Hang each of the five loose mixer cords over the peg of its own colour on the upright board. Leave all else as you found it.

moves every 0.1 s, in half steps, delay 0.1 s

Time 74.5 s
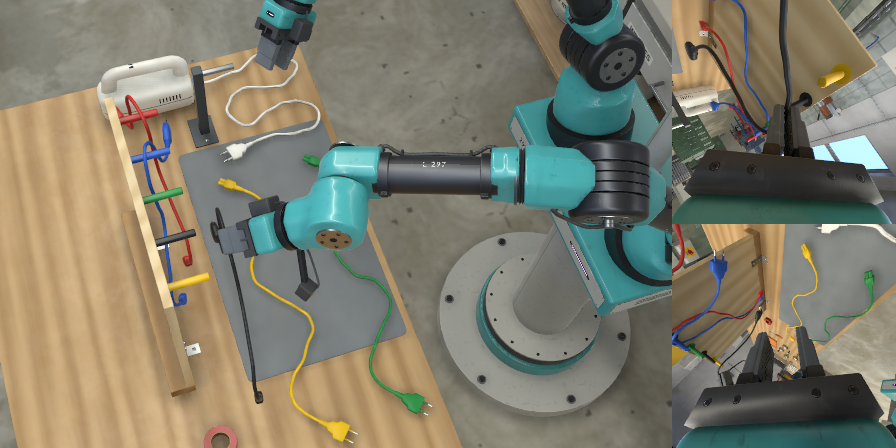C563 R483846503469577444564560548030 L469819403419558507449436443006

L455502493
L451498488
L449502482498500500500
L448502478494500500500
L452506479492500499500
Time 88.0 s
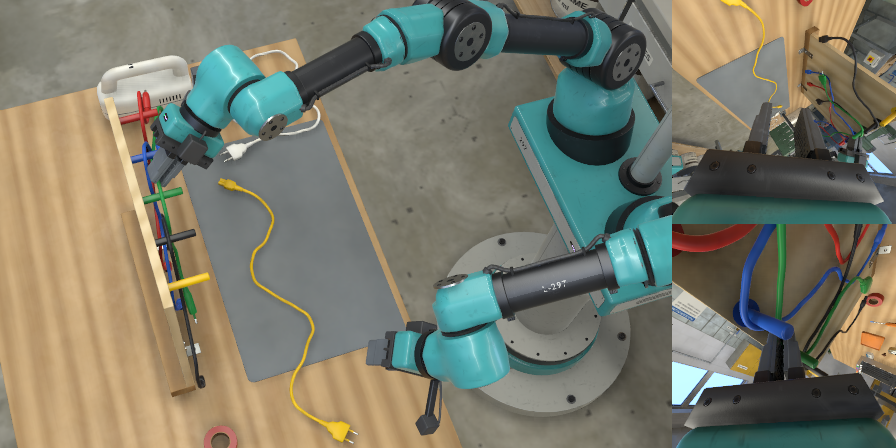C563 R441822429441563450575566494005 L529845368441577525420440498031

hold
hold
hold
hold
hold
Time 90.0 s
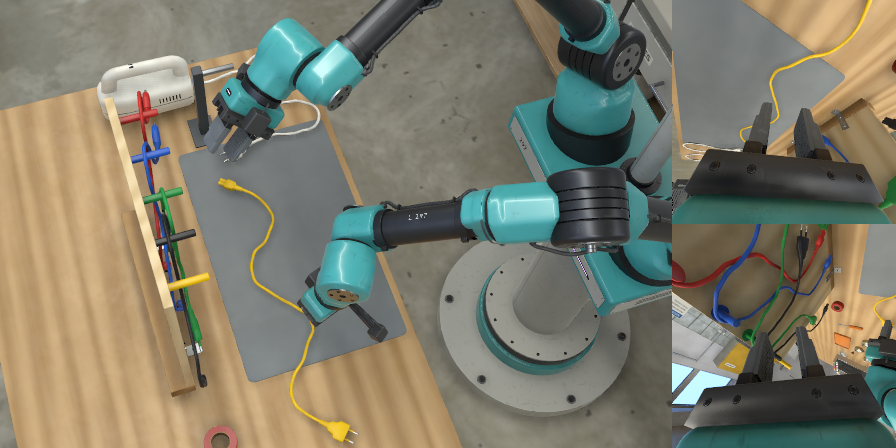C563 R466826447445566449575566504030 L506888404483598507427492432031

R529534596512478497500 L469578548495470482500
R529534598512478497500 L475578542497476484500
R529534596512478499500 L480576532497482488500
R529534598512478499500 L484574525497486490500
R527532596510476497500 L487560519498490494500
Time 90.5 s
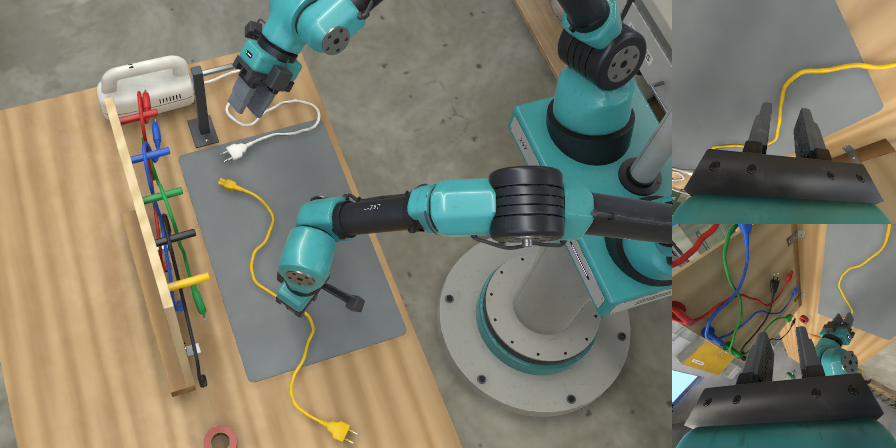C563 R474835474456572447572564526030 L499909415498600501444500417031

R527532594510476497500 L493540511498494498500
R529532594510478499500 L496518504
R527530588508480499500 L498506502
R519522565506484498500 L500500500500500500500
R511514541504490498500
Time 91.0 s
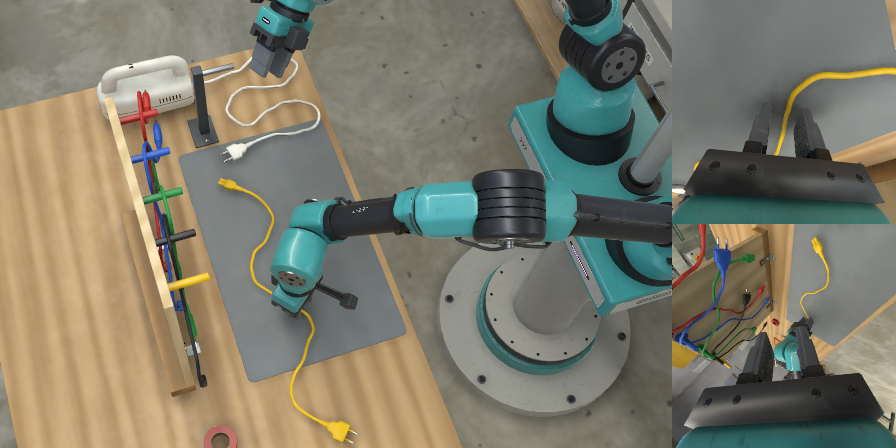C563 R482844498467576445565561545030 L497917418500600500448500415031

R506506522502494500500
L500498500
hold
R500500498
hold
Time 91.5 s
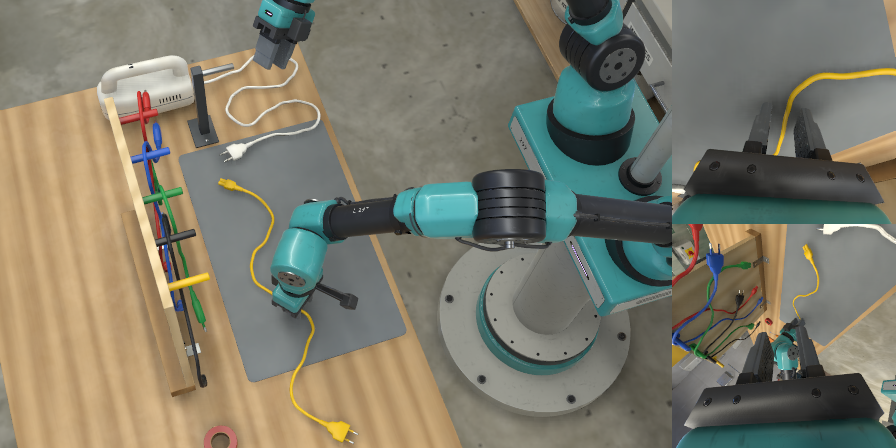C563 R483845502469577444564560548030 L497916418500600500448500415031

hold
hold
hold
L500504498
L500508494500502500500
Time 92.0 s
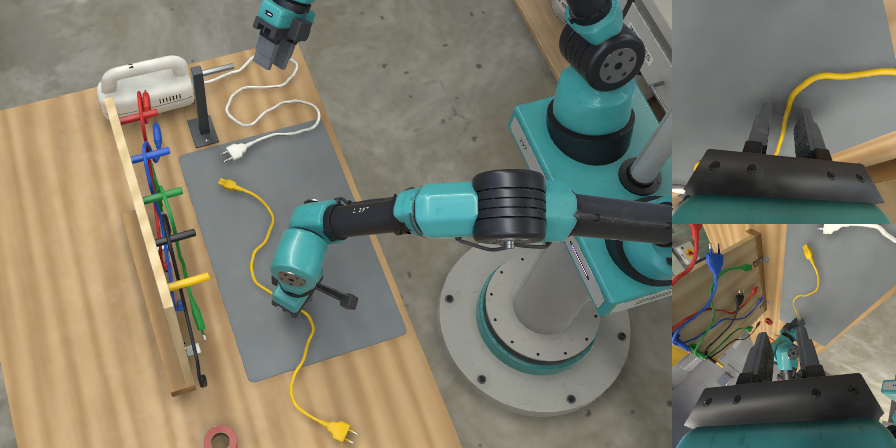C563 R483845502469577444564560548030 L497917417500600500448500415031

L502512494
L502512496500502500500
L500508498
L500504498
L500502500
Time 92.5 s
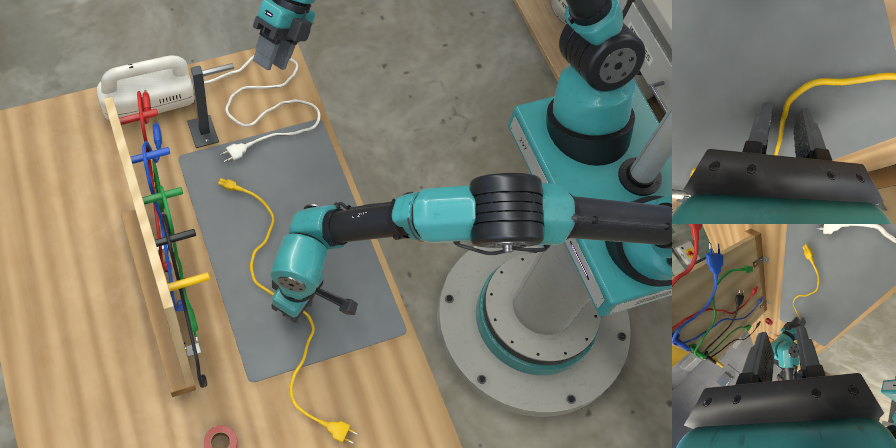C563 R483845502469577444564560548030 L498919416500600500446500416031

L500502500500500500470
hold
hold
hold
L500500500
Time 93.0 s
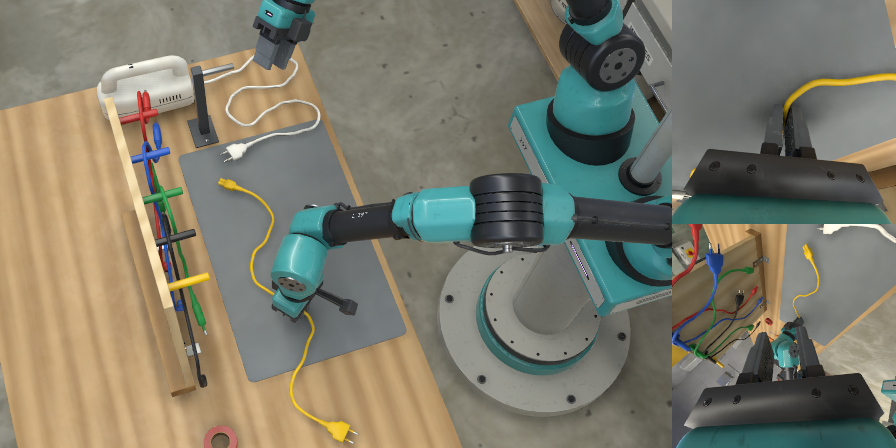C563 R483845502469577444564560548030 L498919416500600500446500416006

hold
hold
hold
hold
L500484500
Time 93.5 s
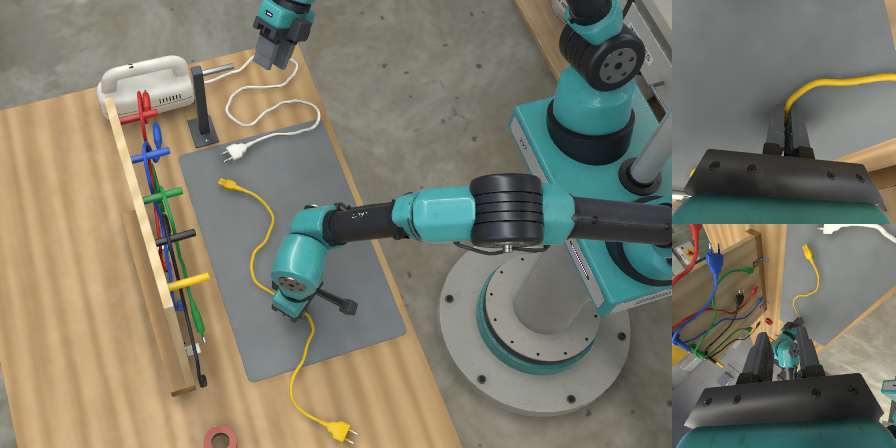C563 R483845502469577444564560548030 L498919416500600500446500416005

L500464500498504500500
L498436498488514499500
L496416496476522498500
L494404496470528496500
L494402496467532494500
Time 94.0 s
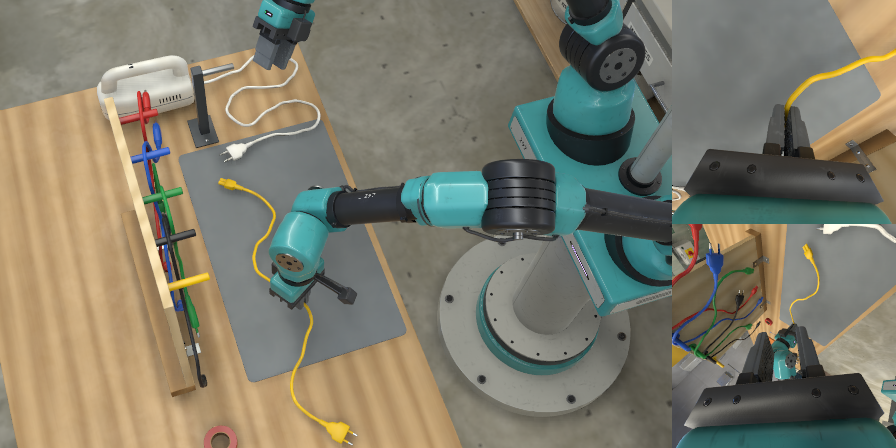C563 R483845502469577444564560548030 L497904416500599488437491423005

L494400494467532494500
L492400495467530494500
L489394493467532494500
L487394491470532496500
L485390489474530500500
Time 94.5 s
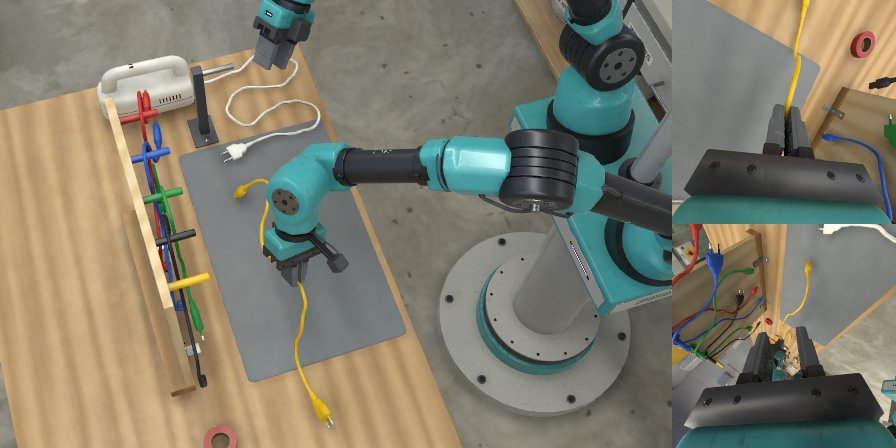C563 R483845502469577444564560548030 L495876414497591459416475451005

L483392487476528506500
L481394487479528512500
L479392484481528515500
L475394482483528519500
L468396478486528521500
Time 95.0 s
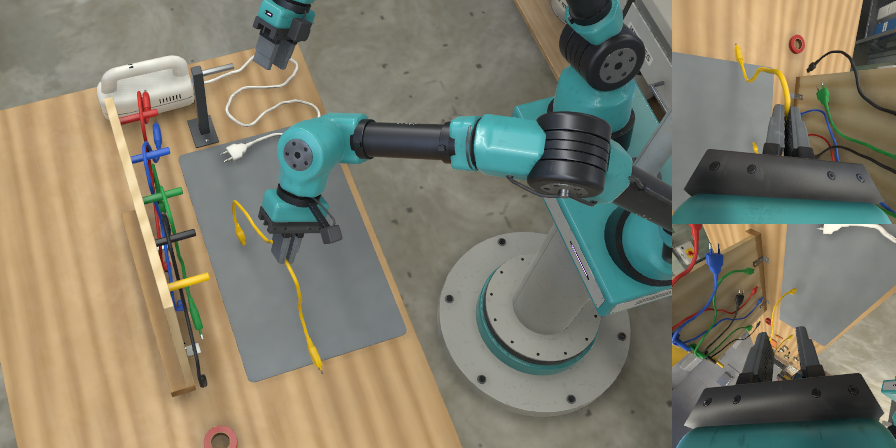C563 R483845502469577444564560548030 L490846410476580445410460481005

L460400475486528523500
L450410472484524525500
L442426470486522525500
L438446468488518523500
L448468474491512517500
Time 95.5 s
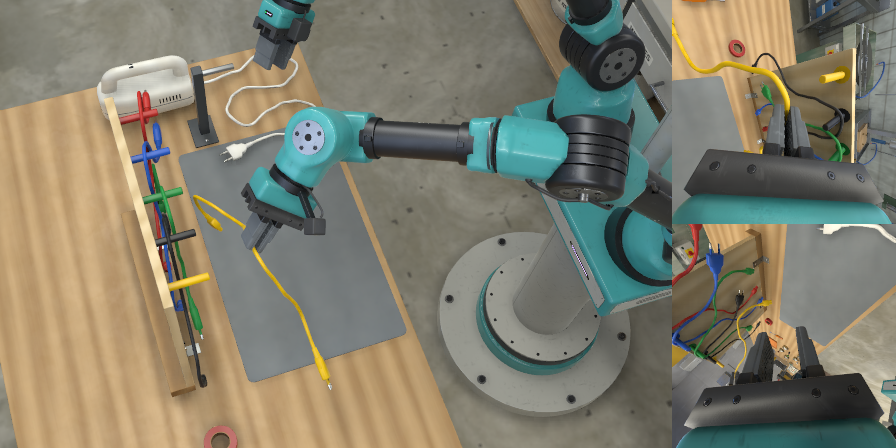C563 R483845502469577444564560548030 L477822403448564444419441507005

L461484483495508512500
L479494489
hold
hold
hold
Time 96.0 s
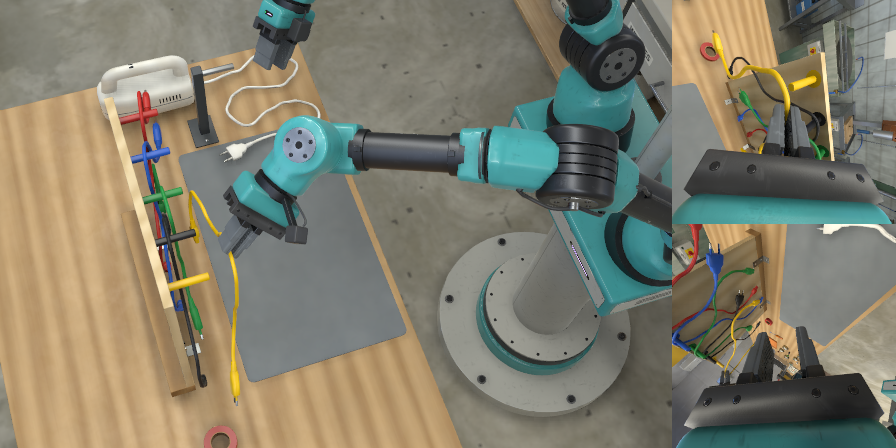C563 R483845502469577444564560548030 L470819400441558444424436513005

hold
hold
hold
hold
hold
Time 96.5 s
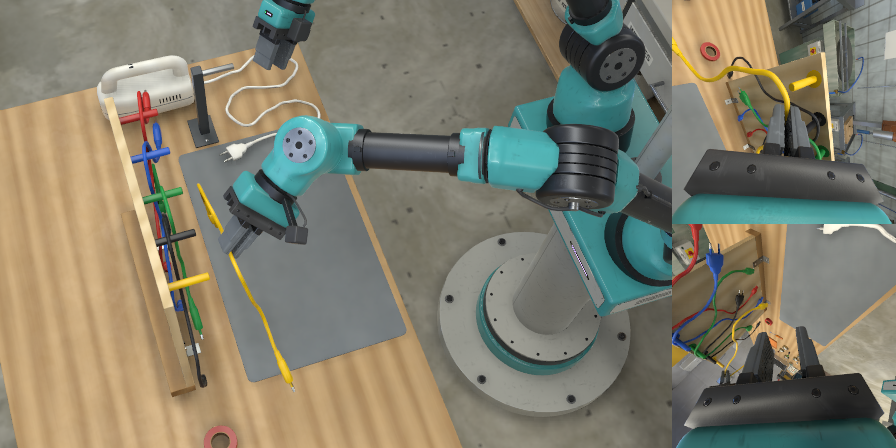C563 R483845502469577444564560548030 L470819400441558444424436513005

hold
hold
hold
hold
hold
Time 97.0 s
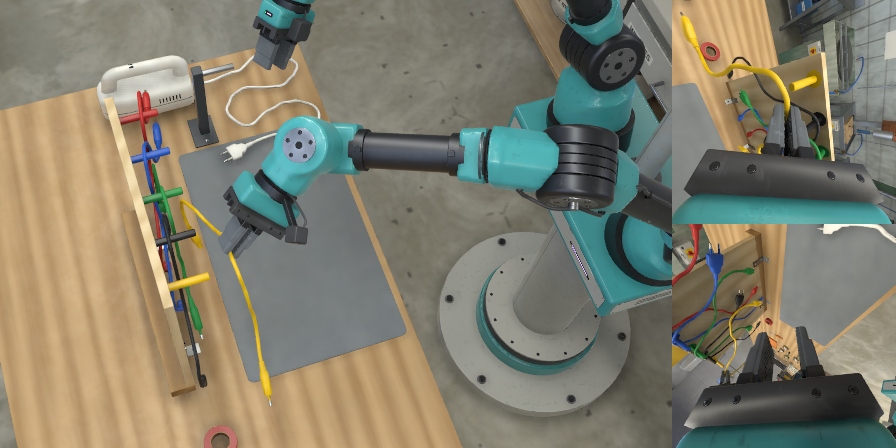C563 R483845502469577444564560548030 L470819400441558444424436513005

hold
hold
hold
hold
hold
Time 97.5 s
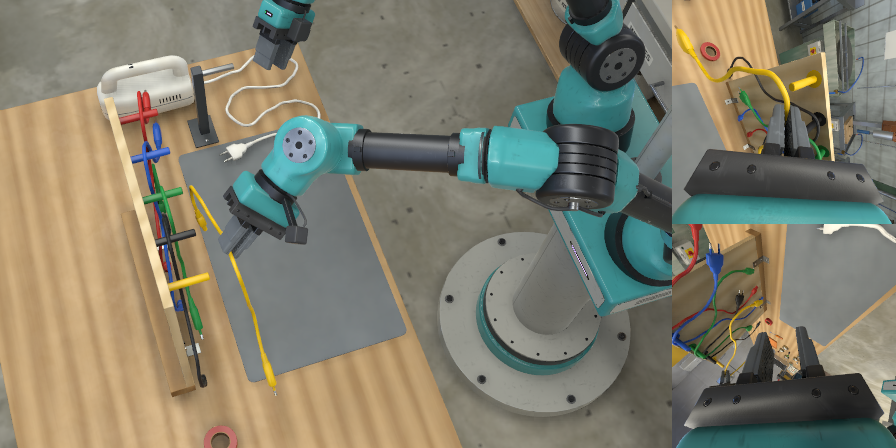C563 R483845502469577444564560548030 L470819400441558444424436513005

hold
hold
hold
hold
hold
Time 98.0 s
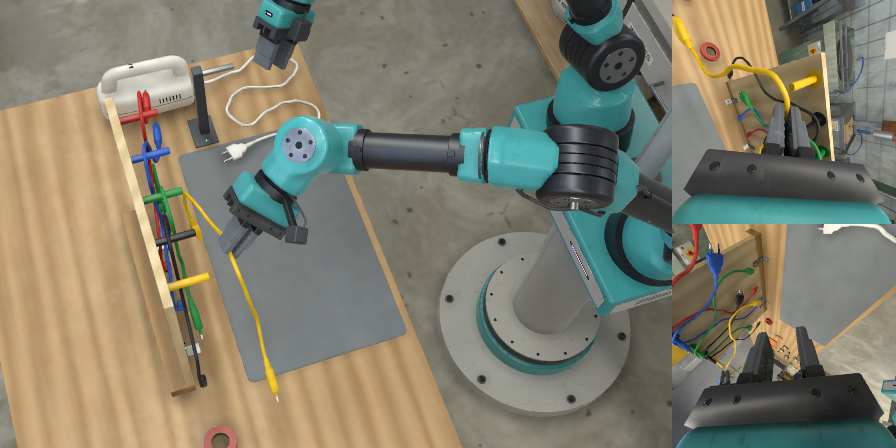C563 R483845502469577444564560548030 L470819400441558444424436513005

hold
hold
L484500495
L467500488
L453502483
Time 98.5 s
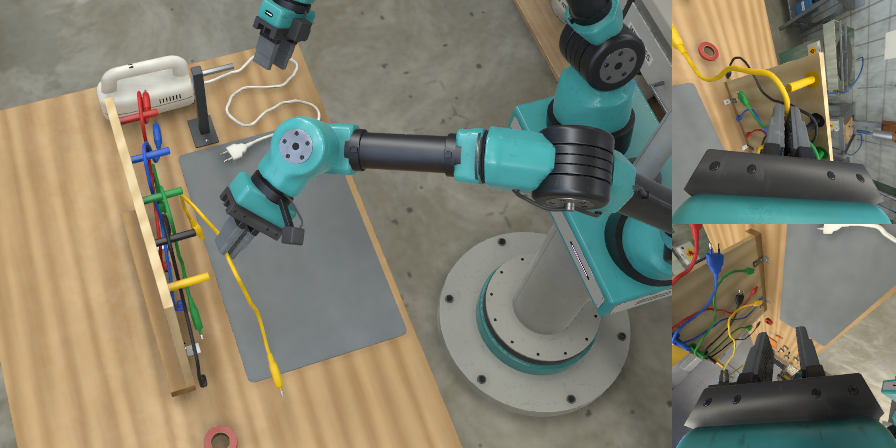C563 R483845502469577444564560548030 L468819399441558444424436513005

L447500482500500502500
L445504486506500504500
L451506492510500505500
L468510496512500505500
L486512499510500503500
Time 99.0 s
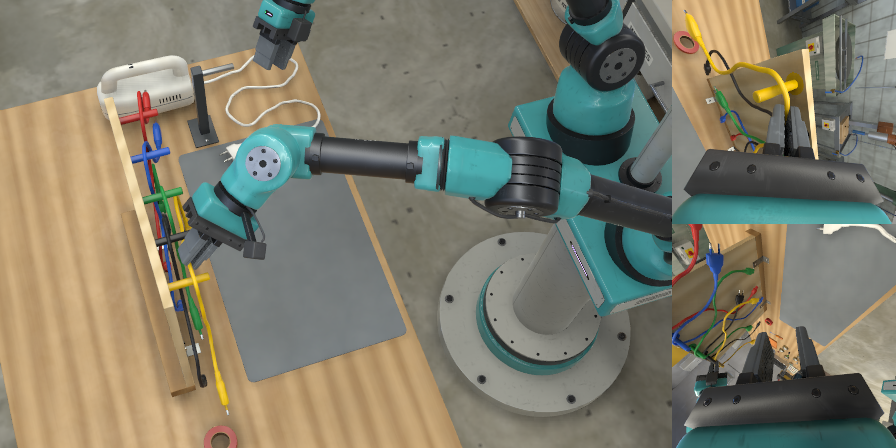C563 R483845502469577444564560548030 L454820396440560448426434509005

L496506500506500504500
hold
L500500500500500500500
hold
hold
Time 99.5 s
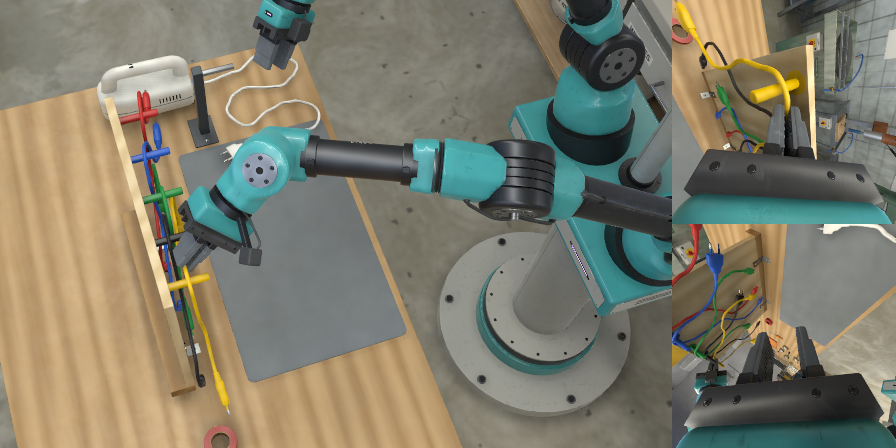C563 R483845502469577444564560548030 L453822396439561450427432507005

L502500500500500500519
hold
hold
hold
hold
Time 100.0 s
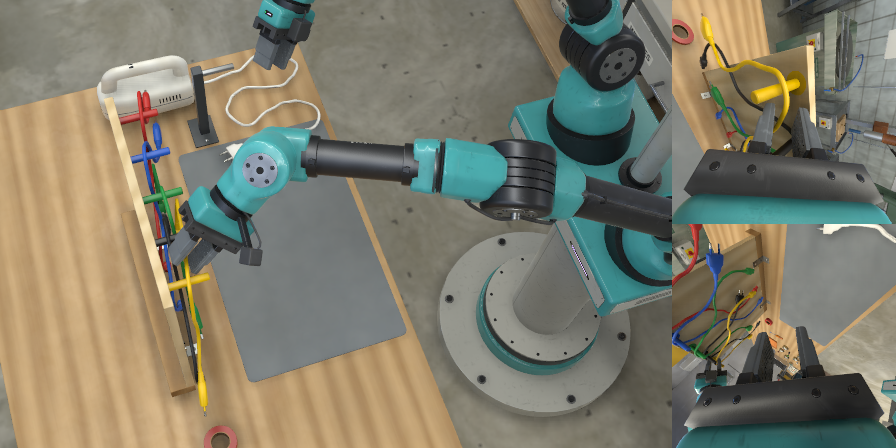C563 R483845502469577444564560548030 L454822396439561450427432507024

hold
hold
L506500502
L516502505
L531502512
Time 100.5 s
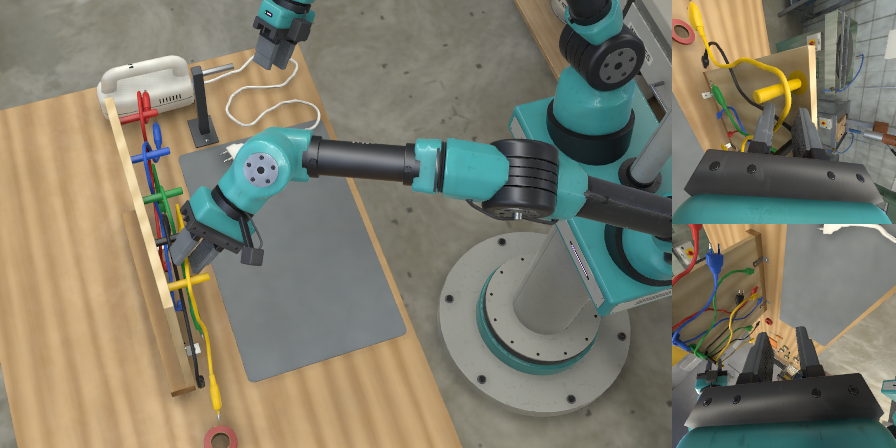C563 R483845502469577444564560548030 L455822396439561450427432507024

L547502517500500500506
L562500520
L570498523
L574498529
L576498528
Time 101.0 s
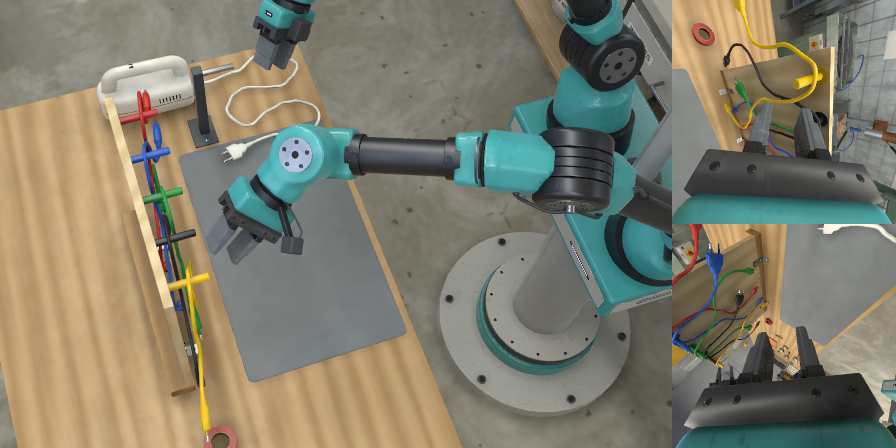C563 R483845502469577444564560548030 L470822401439561450427432507030

L580500528
L582500528
L568500523
L547498517
L525500508
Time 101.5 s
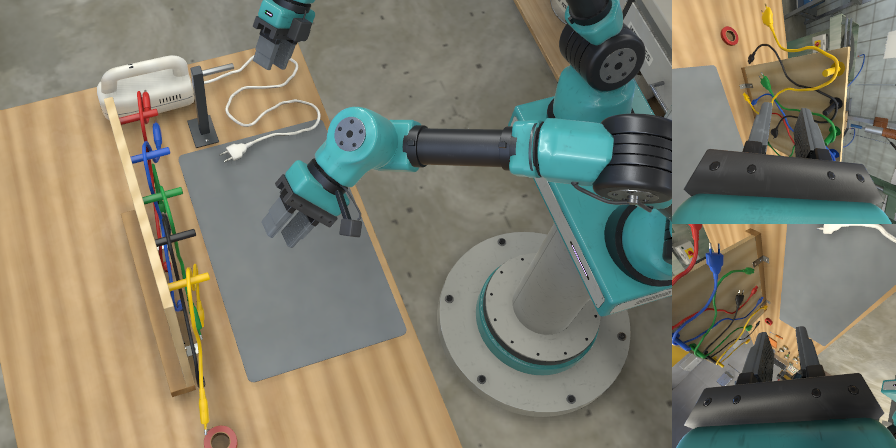C563 R483845502469577444564560548030 L490822408438561450427432507030

hold
hold
hold
hold
L500500500
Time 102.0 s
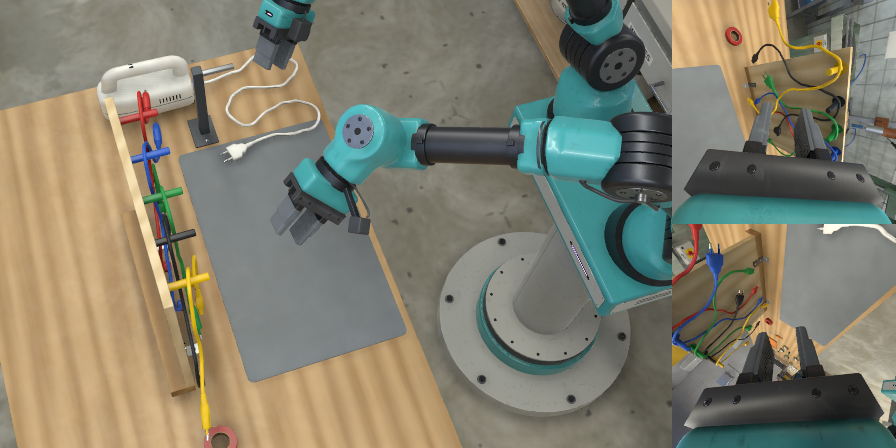C563 R483845502469577444564560548030 L492822409439561450427432507030

hold
hold
hold
hold
hold
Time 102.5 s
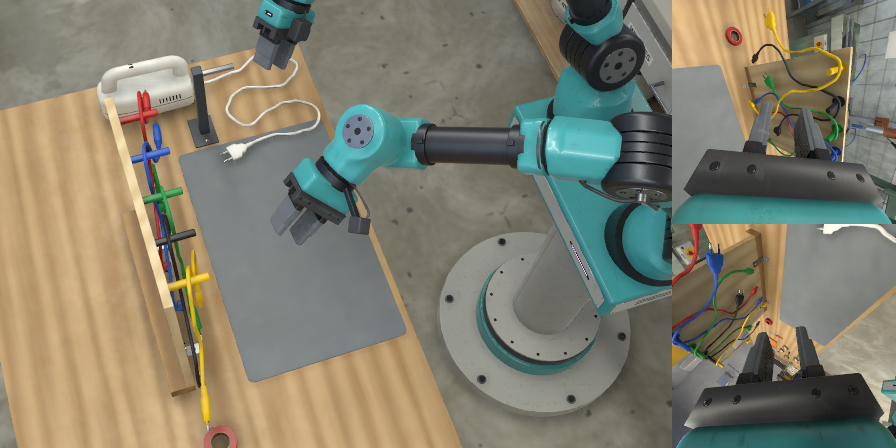C563 R483845502469577444564560548030 L492822409439561450427432507030

hold
hold
hold
hold
hold
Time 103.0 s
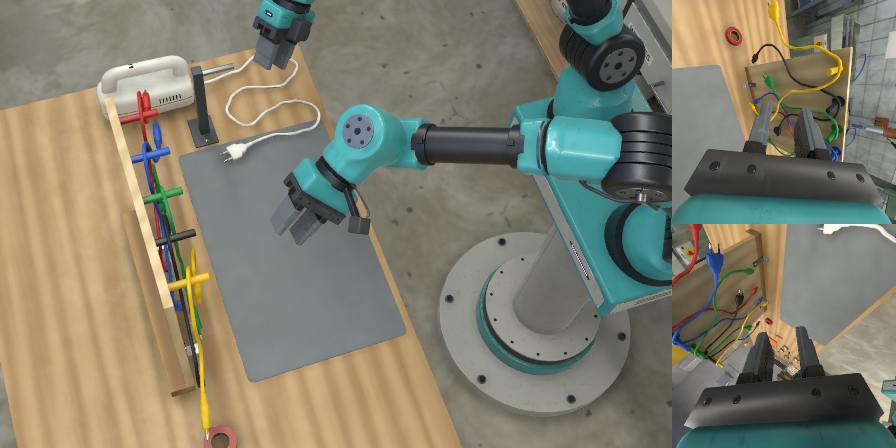C563 R483845502469577444564560548030 L492822409439561450427432507030

hold
hold
hold
hold
hold
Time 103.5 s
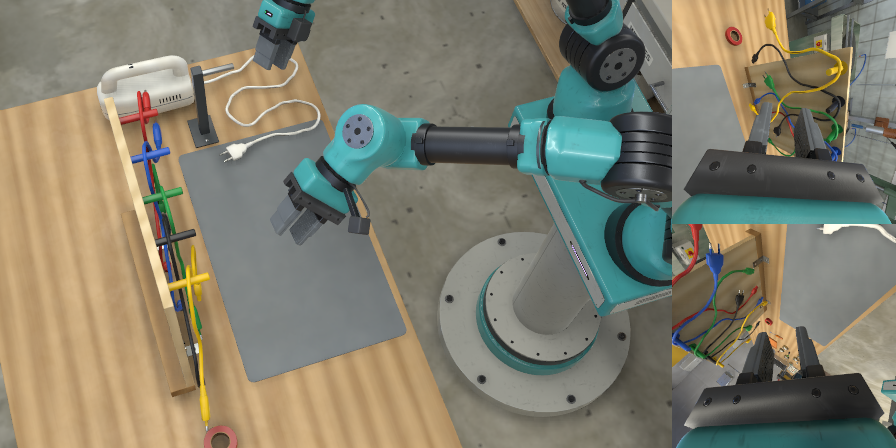C563 R483845502469577444564560548030 L492822409439561450427432507030

hold
hold
hold
hold
hold
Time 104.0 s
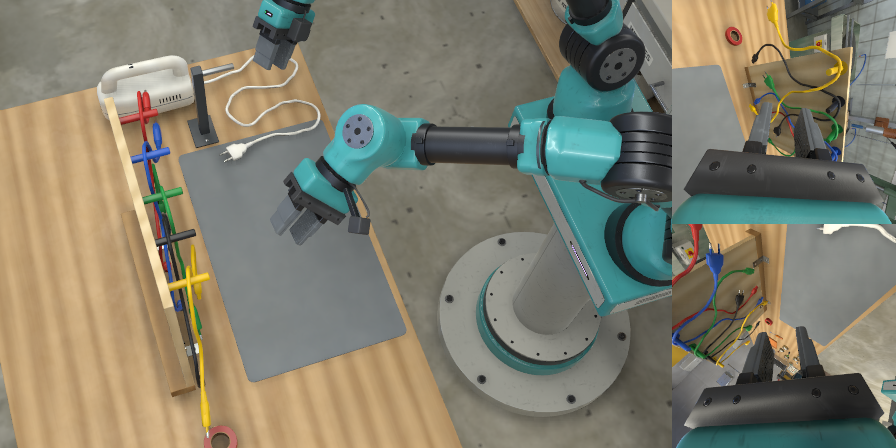C563 R483845502469577444564560548030 L492822409439561450427432507030

hold
hold
hold
hold
hold
hold
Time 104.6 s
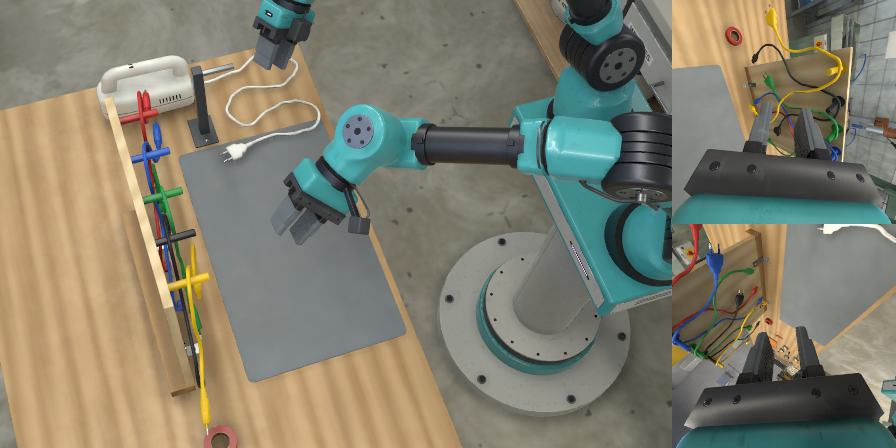C563 R483845502469577444564560548030 L492822409439561450427432507030

hold
hold
hold
hold
hold
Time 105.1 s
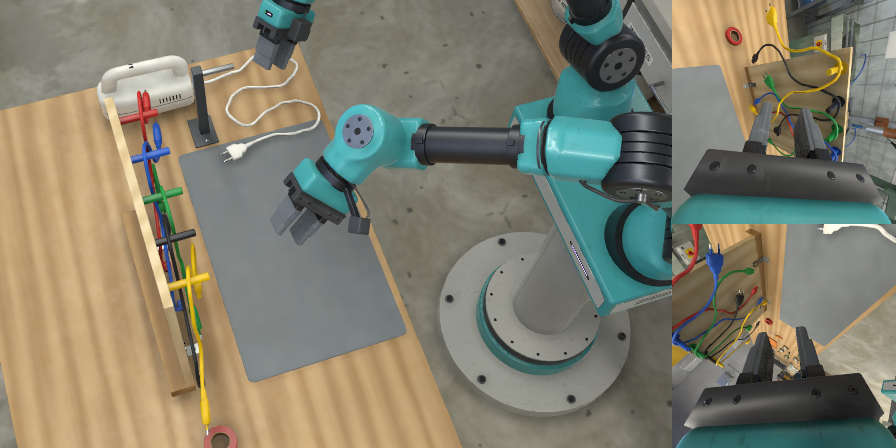C563 R483845502469577444564560548030 L492822409439561450427432507030

hold
hold
hold
hold
hold
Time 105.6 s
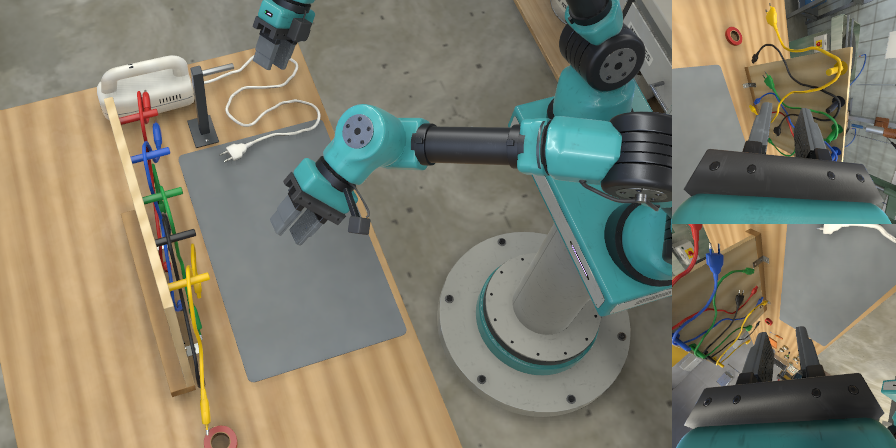C563 R483845502469577444564560548030 L492822409439561450427432507030

done
